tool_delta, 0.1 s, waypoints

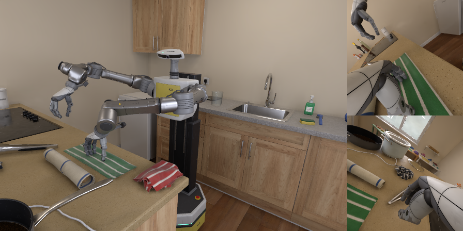R -569 325 1045, 3 100 -4, -68 -1 -74, 21, tips 15 32 134, 25 70 135, 6 69 136, -12 70 131. L -342 473 894, -1 100 1, 79 1 -61, 74, tips 11 -6 133, 25 -96 136, 6 -96 135, -11 -97 131. Base. Camera 1400, 1 28 96, 100 -4 0

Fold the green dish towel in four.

R501500501501500500501t500499501i500501500m500500499r500500500 L498502501500500499499t500499500i500500500m500500500r500500500 B500500500
